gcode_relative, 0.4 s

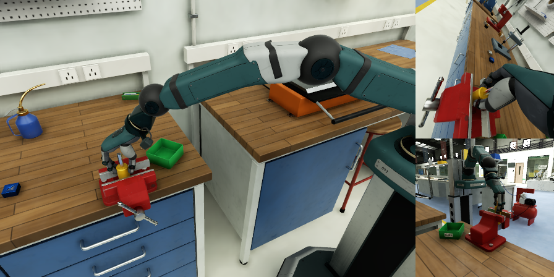R 740 -372 995, 0 0 -100, 87 -50 0, 28, tips 15 24 125, 21 67 125, 4 66 126. Camera 768 220 1494, -36 -73 -59, -90 44 0

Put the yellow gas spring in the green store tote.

G91 G1 X0.0 Y0.0 Z0.0 A0.0 B0.0 C0.0 S9.4
M100 (thumb) 1.0 16.6 -4.4
M100 (index) -1.0 -11.6 -3.0
M100 (middle) 0.2 -5.7 -2.0
